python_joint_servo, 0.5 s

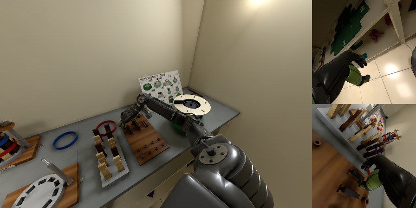R joints 42 47 -30 85 82 -74 -66, 544 -287 930, 27 -6 -96, 23 97 1, 38, tips 15 20 124, 23 73 125, 6 73 125, -10 40 66, -22 39 60. L joints -25 11 1 75 1 -21 -2, 220 324 511, -12 20 -97, -99 6 14, 30, tips 15 -24 124, 23 -69 125, 6 -69 125, -10 -40 66, -21 -39 59. Torso joints 452. Base. Head -46 35. Camera 82 -65 1439, 57 -59 -57, -72 -69 0
right.servo_j([0.730, 0.822, -0.521, 1.482, 1.435, -1.289, -1.145])
right.gripper.move(0.038)
right.move_thumb(0.015, 0.020, 0.124)
right.move_index(0.023, 0.073, 0.125)
right.move_middle(0.006, 0.073, 0.125)
right.move_ring(-0.010, 0.040, 0.066)
right.move_little(-0.022, 0.039, 0.060)
left.servo_j([-0.428, 0.196, 0.021, 1.300, 0.021, -0.360, -0.040])
left.gripper.move(0.030)
left.move_thumb(0.015, -0.024, 0.124)
left.move_index(0.023, -0.069, 0.125)
left.move_middle(0.006, -0.069, 0.125)
left.move_ring(-0.010, -0.040, 0.066)
left.move_little(-0.021, -0.039, 0.059)
torso.move(0.452)
base.move(0.000, 0.000, 0.000)
head.move(-0.808, 0.610)

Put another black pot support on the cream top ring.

right.servo_j([0.702, 0.804, -0.528, 1.440, 1.430, -1.257, -1.210])
right.gripper.move(0.019)
right.move_thumb(0.015, 0.031, 0.123)
right.move_index(0.023, 0.067, 0.125)
right.move_middle(0.006, 0.065, 0.124)
right.move_ring(-0.010, 0.040, 0.065)
right.move_little(-0.021, 0.039, 0.059)
left.gripper.move(0.031)
left.move_index(0.023, -0.070, 0.125)
left.move_middle(0.006, -0.070, 0.125)
